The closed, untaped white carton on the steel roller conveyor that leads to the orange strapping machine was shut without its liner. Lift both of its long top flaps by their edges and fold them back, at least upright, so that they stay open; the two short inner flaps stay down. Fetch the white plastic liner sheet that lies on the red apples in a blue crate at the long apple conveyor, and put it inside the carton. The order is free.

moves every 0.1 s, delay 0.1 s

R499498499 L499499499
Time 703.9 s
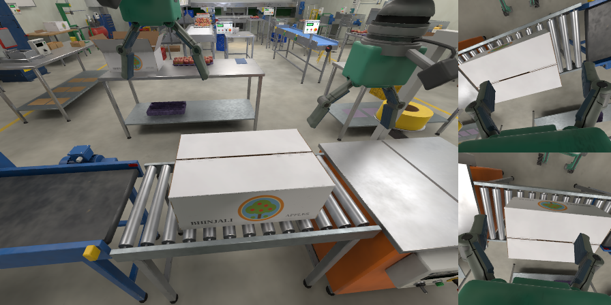C540 R559544323500600500400500501116e618470264 L476525333500600500400500501116e425458265 E501540

B503496502
B509486508
B518472516
L505499501 B526460523
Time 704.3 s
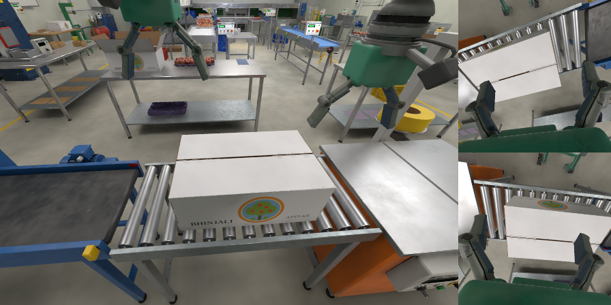C540 R560543323501600500400501501116e619470264 L476525333501600500400501501116e427458265 E501540

B531453527
B531451528
R506500498 B528457524
B521468519
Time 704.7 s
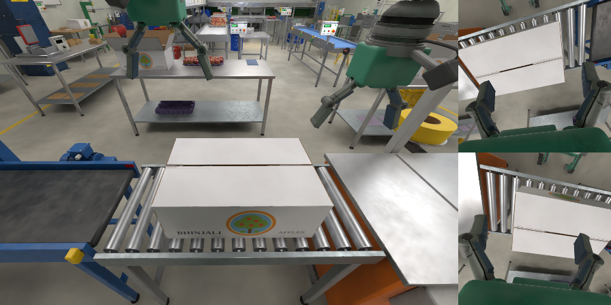C540 R561544323500600500400500501116e618470261 L478525333500600500400500501116e425458264 E501540

B513483511
hold
hold
hold
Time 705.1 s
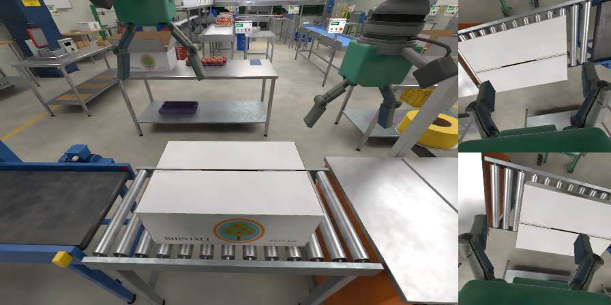C540 R556544322499600500400499501116e612469264 L473525332499600500400499501116e420458263 E501540

hold
hold
hold
hold
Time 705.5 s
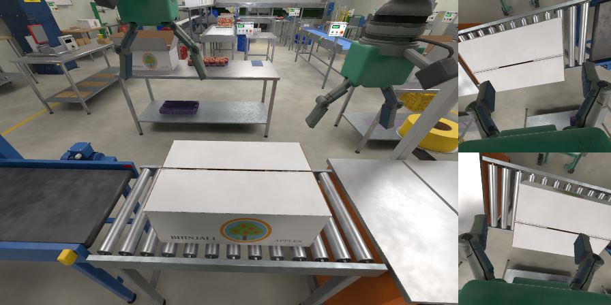C540 R559543323501600500400501501116e619470264 L476525333501600500400501501116e426458264 E501540

hold
hold
hold
L496499499 B500500500 E500498
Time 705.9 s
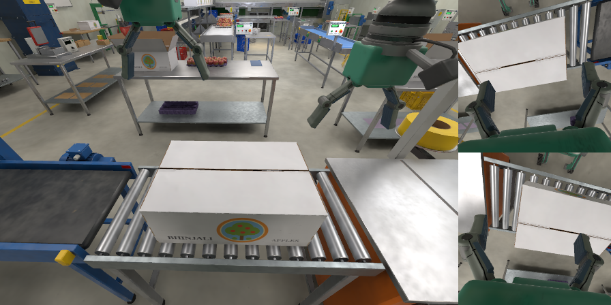C540 R559544323500600500400500501116e617470264 L476525332500600500400500501116e425458265 E501540

R497498499 E498486
E495470
E494460
E495467
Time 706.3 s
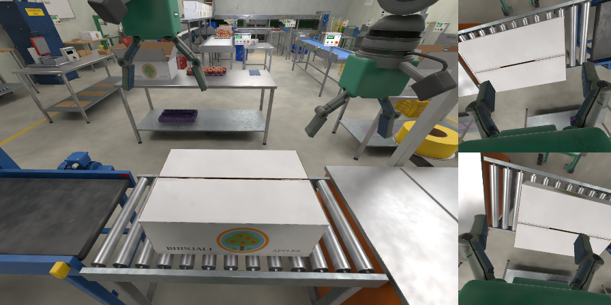C536 R558545323500600500400500500116e618471265 L475527332500600500400500500116e425459263 E501536

hold
hold
hold
hold
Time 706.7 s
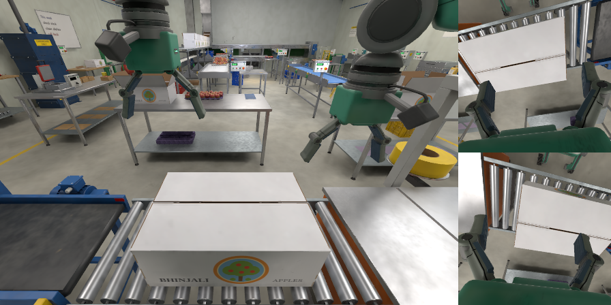C531 R557547323500600500400500499116e617473265 L473529330500600500400500499116e425461261 E500531

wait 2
R507512504501501508460 L485516502501499493460
R515525510502503515460 L471532505502497486460
R521533514502504519460 L463542506502496482460
R520531515503504519460 L464541507503497482500
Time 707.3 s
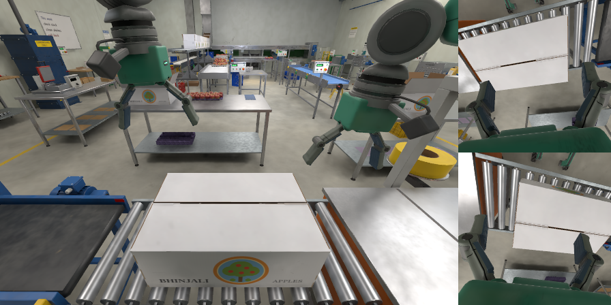C531 R560552325490599501401490501111e624478266 L468535332509600501400509497116e416463262 E500531

R520531514503504519460e544544498 L463541506503497482500
R520530513503504519460 L464540505503497482460
R520530513503504519460 L464540506502496483460
R520530514503504519460 L464540506502496483460e444544506
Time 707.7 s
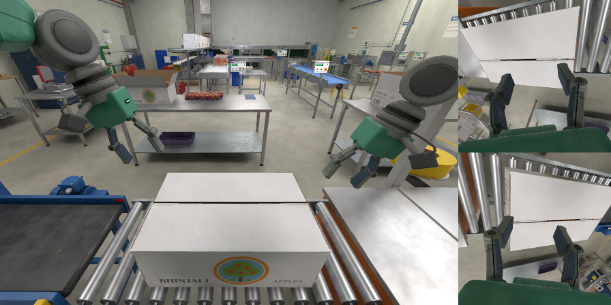C531 R569565331463593505407463505051e642495265 L454552334534594506406534494061e393472263 E500531

R519530514503503519468 L464540506502497483460
R519530513503503519500 L464540506503497482477
R517530514503504519500 L463541507503496482500
R516531515503504519500 L464541506503496482500
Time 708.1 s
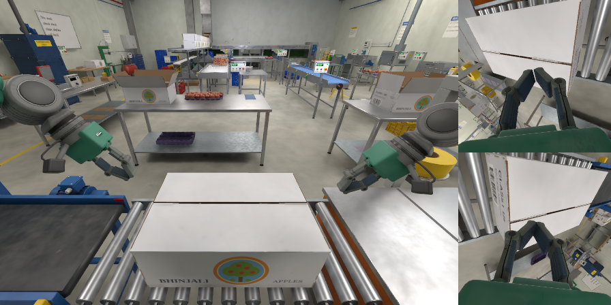C531 R577578337440579510421439507000e654514262 L440569337555583511418556491000e370492263 E500531

R512531517503504519500 L468541507502497482500
R509532519503503518500 L472543509502497482500
R505534523502503516500 L480544511503496483500
R500535525502503514500 L489544511503496483500
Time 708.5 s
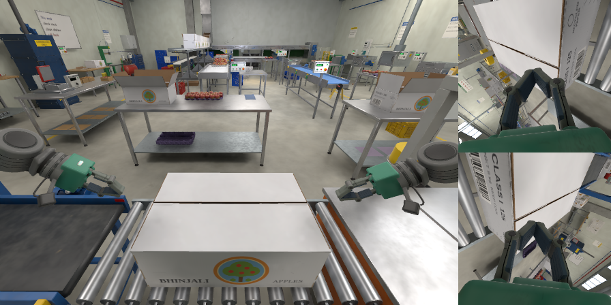C531 R583592345422560516440420509000e658530263 L427587341574565516435576490000e355517261 E500531

R496535526502503513500 L499543512503497484500
R493535526503503512500 L505542513502497485500
R491534527502503512500 L510540513502497485500
R491532525502502511500 L511538512502497486500
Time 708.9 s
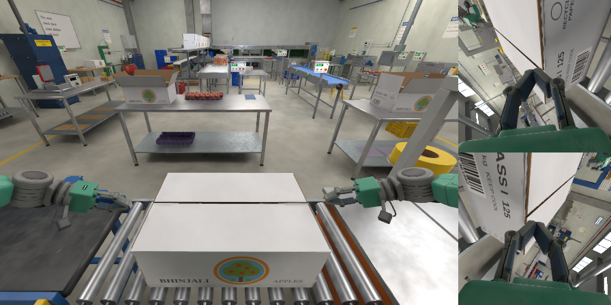C531 R582607356413544520457410509000e653543272 L425605346586547522454588490000e353536265 E500531

R494520515502502508500 L508524507502498491500
R497506504501501503500 L504507502501499496500
R500497498
hold
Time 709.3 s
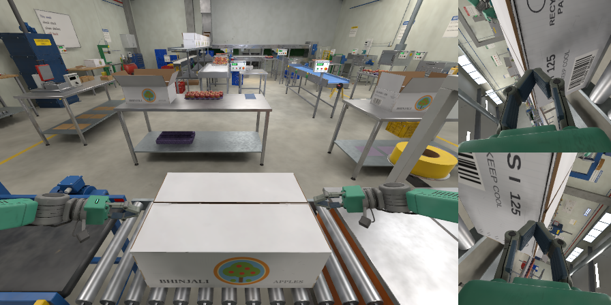C531 R579616362409534523467406509000e648553278 L427616349590534525467594491000e356548269 E500531

hold
hold
R499498499 L501498499
hold
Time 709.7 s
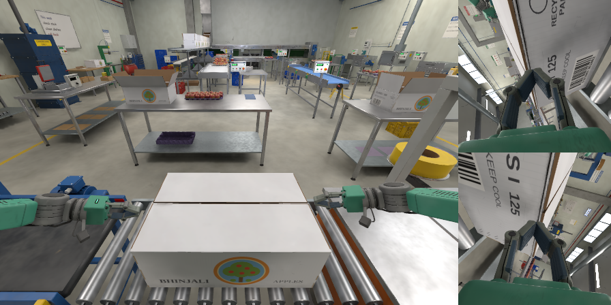C531 R579616362409534523467406509000e647553279 L427616349590534525467594491000e356548269 E500531

hold
L500498499
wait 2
R495500498 L508500497
R489501499500499500500 L515501496500499500500
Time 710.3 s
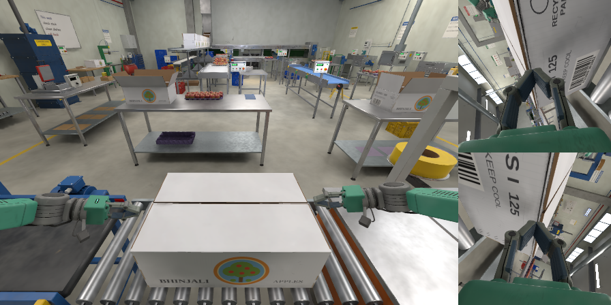C531 R579616362409534523467406509000e647553279 L428616349590534525467594491000e356548269 E500531

R486501499 L519501496
R487499500 L517499498
R489498499 L514498499
R491498498 L511498499
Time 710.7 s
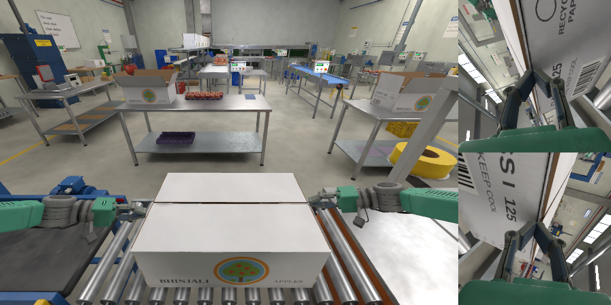C531 R575617362409534522467406508000e646554281 L434617348590534526467594490000e357548271 E500531

hold
R496498498
R497496499 L502498499
R497493499e500502499 L502496498
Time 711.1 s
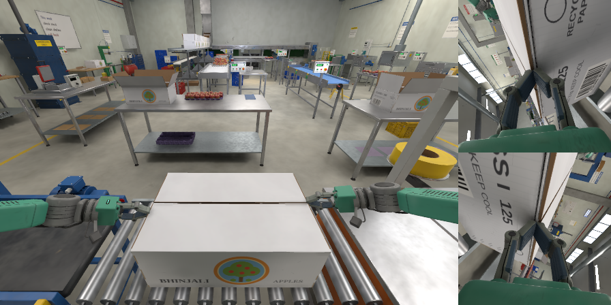C531 R573616363409534523467406508000e646553281 L436616349590534526467594491000e357548272 E500531

R497488500 L502491498
R499485500 L502486497
R499481501 L502482496
R499480502 L502480495
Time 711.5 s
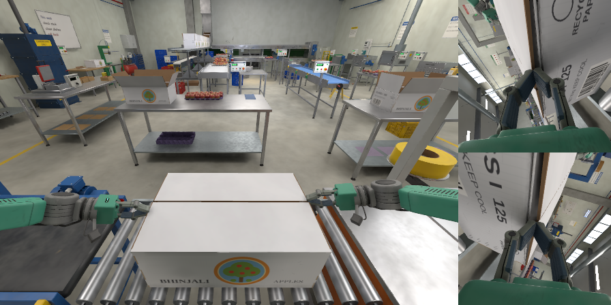C531 R572613362409535522467406508000e647553280 L436613348590534526467594490000e357546271 E500531

R498478504 L502479494
R498478505 L502478493
R498479506 L501480493
R499482506 L501482493
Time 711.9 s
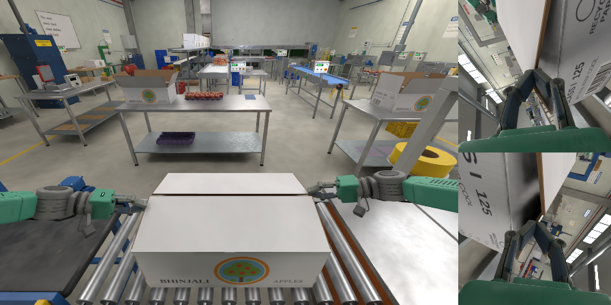C531 R572606364409535522466406508000e647549280 L437606347590535526467594490000e355542268 E500531

R499488505 L501488495
hold
hold
R499498500
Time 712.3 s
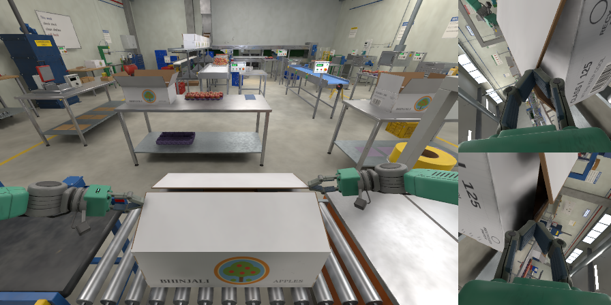C531 R572601366409535522467406508000e647547281 L437601345590535526467594490000e353540266 E500531

L500498499
R504498499 L495498498
R509500499501501501500 L490499500
R509513496 L490508509
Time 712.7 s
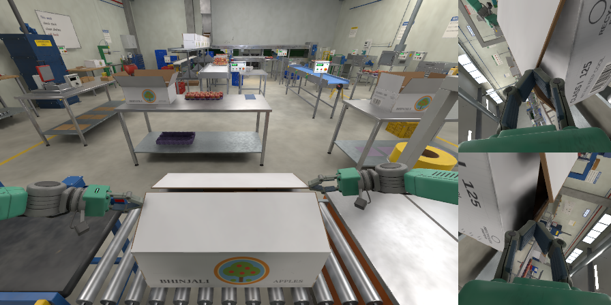C531 R573601366409534522467406508000e647547280 L435601345590534526467594490000e353540265 E500531

R504525493 L496517517
R495524495 L506518516
R488514499 L512511510
R483501501 L516501502
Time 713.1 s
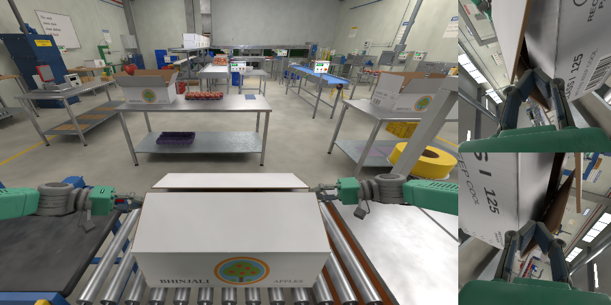C531 R574610364409533523468406508000e647551280 L435607351590534526467594490000e356542270 E500531

R483494501 L516494498
R488486504 L512486496e500499501
R494480507500502500500 L506480494e497495495
R498472511500503500500 L502473488e494488490
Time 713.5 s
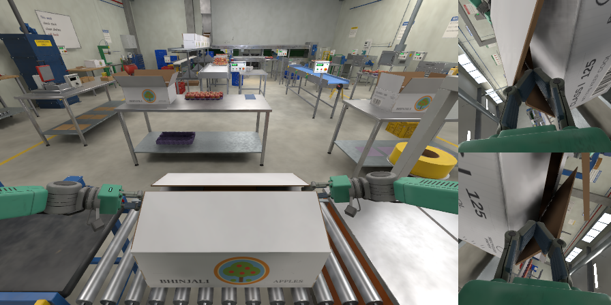C531 R568607366409533523468406508000e645550282 L440605351590534526467594490000e357543272 E500531

R499466513500504500500 L501467483
R500466517500504499500 L500467477
R500464522501504500500 L501466473
R500468526500504500500 L500470468
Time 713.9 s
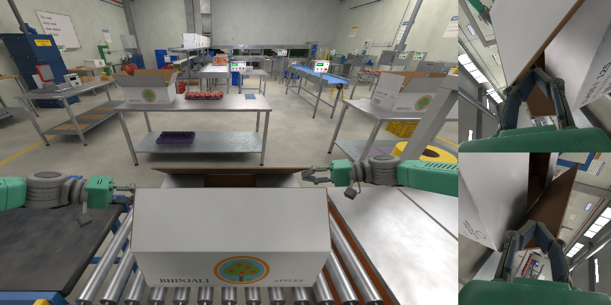C531 R568594373410534528468406510000e645544283 L441592344590534526467594490000e353536265 E500531

R500470529500505500500 L500472465
R500474532500505500500 L500477463
R500478535500505500500 L501482461
R500483537500505500500 L501487460
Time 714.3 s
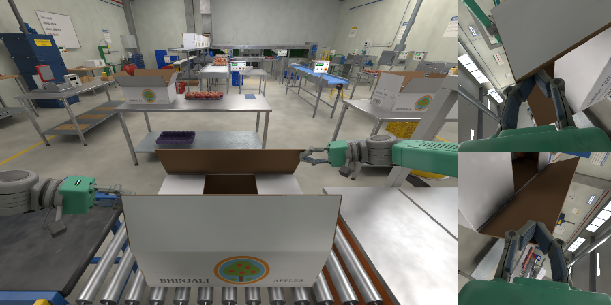C531 R568583386412534534468406512000e640539288 L441582330590534527467594490000e348532252 E500531

R500488536501504500500 L500491460
R500492535501504500500 L500495461
R500495532500504500500 L501499464
R500498527500504500500 L501501469
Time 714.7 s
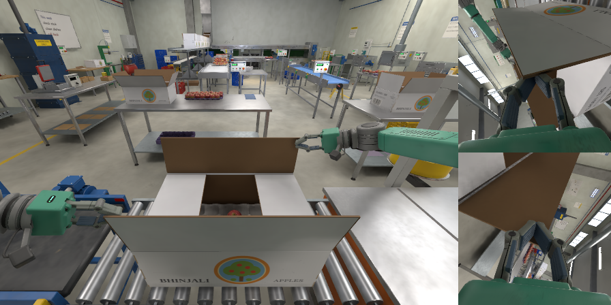C531 R567579401414534538469406513000e629539297 L441579314590534527467594490000e343536237 E500531

R502500521500503500500 L498502476
R514497508500502499500 L488498489500501501500e498517482
R526491495500500496500 L478492501500501503500e498509489
R529481489499498492500 L476483506499502507500
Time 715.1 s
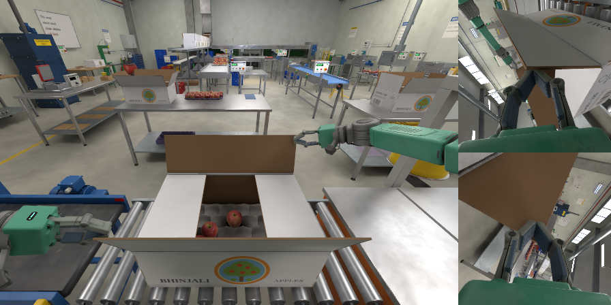C531 R571579408416535541468406515000e620542303 L439581307590535526467594491000e342547225 E500531

R521474490497496488500 L481478504498502510500
R512467494496495485500 L488470502498503514500
R506465495496494482500 L494467501498503516500
R501468490496494481500 L500467501498504517500
